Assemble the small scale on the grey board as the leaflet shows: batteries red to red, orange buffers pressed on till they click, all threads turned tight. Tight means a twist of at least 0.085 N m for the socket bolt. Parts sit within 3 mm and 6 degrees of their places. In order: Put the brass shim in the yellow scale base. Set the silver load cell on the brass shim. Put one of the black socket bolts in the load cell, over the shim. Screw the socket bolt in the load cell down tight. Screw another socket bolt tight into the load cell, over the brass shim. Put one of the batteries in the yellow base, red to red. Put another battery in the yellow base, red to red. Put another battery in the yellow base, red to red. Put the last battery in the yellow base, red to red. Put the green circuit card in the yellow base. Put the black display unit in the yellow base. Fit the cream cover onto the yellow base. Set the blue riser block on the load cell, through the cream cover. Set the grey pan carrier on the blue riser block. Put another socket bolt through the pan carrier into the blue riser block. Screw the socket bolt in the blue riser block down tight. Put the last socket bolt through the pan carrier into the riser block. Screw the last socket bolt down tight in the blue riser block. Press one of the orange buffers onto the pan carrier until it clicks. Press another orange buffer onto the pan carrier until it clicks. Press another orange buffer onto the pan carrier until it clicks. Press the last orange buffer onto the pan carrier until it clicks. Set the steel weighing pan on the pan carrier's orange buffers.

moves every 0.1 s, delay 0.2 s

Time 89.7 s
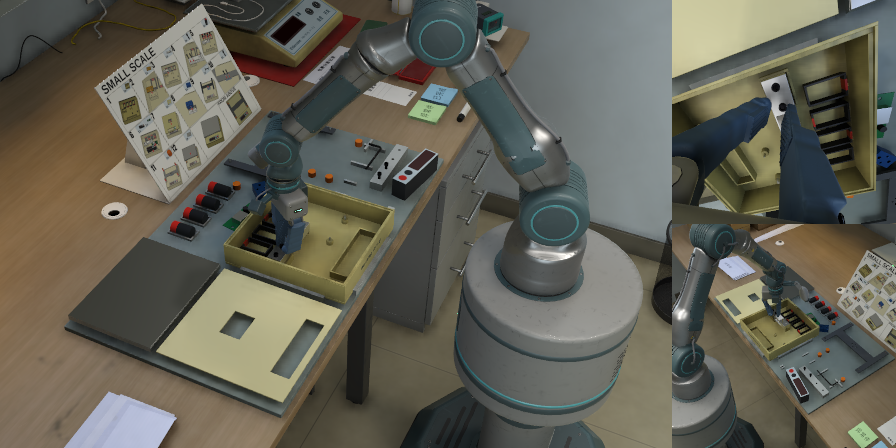C541 R481798576500600500451500587018e549666564

R479499489
R486500488
R498499492
R509498499
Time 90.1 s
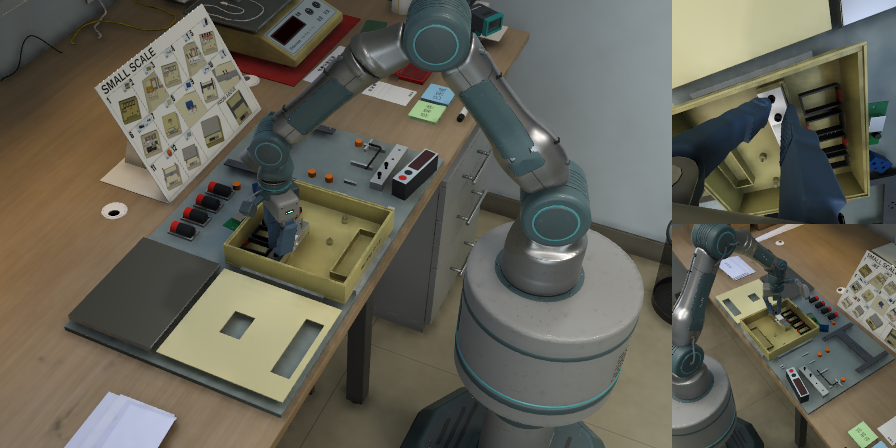C541 R475799572501600500450501587018e545669563

R516498503
R521498506
R520498507
R513498506
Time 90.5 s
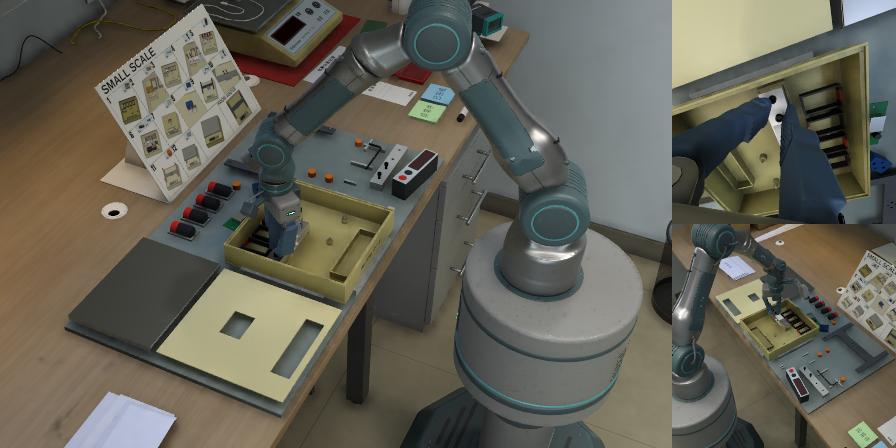C541 R478798574500600500450500587018e547668563

R503498504
R489498496
R479499489
R486500488
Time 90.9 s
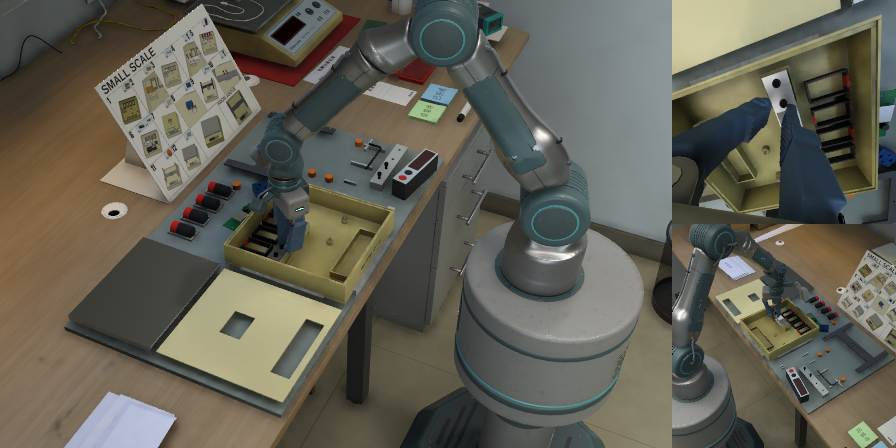C541 R479798575501600500450500587018e547667564

R499499492
R510498500
R516498504
R520498506
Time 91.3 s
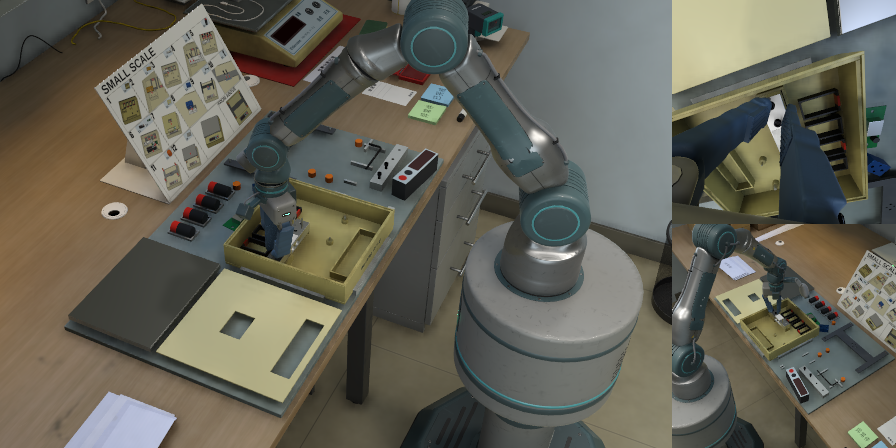C541 R476798573500600500450500587018e546669563

R519498506
R513499506
R504498504
R489498496
